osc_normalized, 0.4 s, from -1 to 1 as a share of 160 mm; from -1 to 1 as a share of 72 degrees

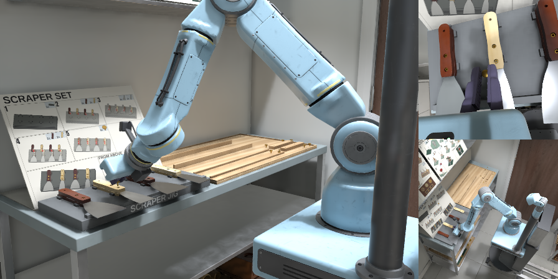R 532 262 75, 75 1 -66, 1 -100 0, 10. Base. Camera -248 843 363, 64 -74 -20, -76 -65 0

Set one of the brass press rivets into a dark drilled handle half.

[-0.011, 0.376, 0.014, 0.004, -0.078, -0.002, 1.00, 0.000, 0.000, 0.000]
